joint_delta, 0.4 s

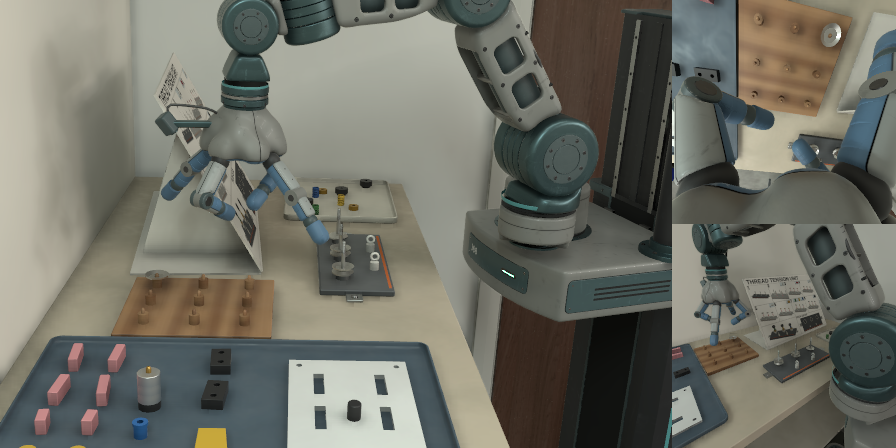R joints -52 55 26 81 5 72 135, 597 97 130, 2 -3 -100, -79 -61 0, 36, tips 0 -28 127, 124 0 138, 0 28 127, -124 0 138. Torso joints 548. Base. Camera 873 1170 504, -34 -89 -32, -94 34 4

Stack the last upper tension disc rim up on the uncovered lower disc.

R631387601328541565456501t500500500i500500500m500500500r500500500 B500500500
